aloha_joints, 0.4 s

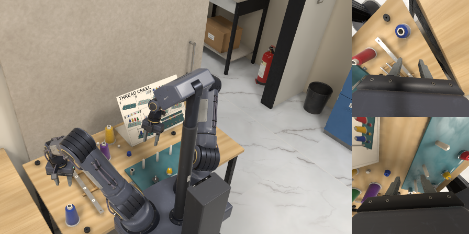R joints 24 40 29 103 -32 52 -91, 439 -178 117, -11 23 -97, -91 -42 1, 55. L joints 8 15 -8 112 -23 50 -41, 388 328 182, 0 0 -100, 65 76 0, 44. Torso joints 575. Base. Camera -657 625 1436, 57 -51 -64, -62 -78 7
[0.142, 0.268, -0.132, 1.956, -0.398, 0.866, -0.719, 0.40, 0.416, 0.691, 0.508, 1.805, -0.562, 0.911, -1.585, 0.50, 0.575, 0.000, 0.000, 0.000]

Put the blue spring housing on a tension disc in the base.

[0.143, 0.268, -0.132, 1.956, -0.397, 0.866, -0.721, 0.40, 0.225, 0.919, 0.481, 1.545, -0.605, 0.974, -1.532, 0.50, 0.575, 0.000, 0.000, 0.000]
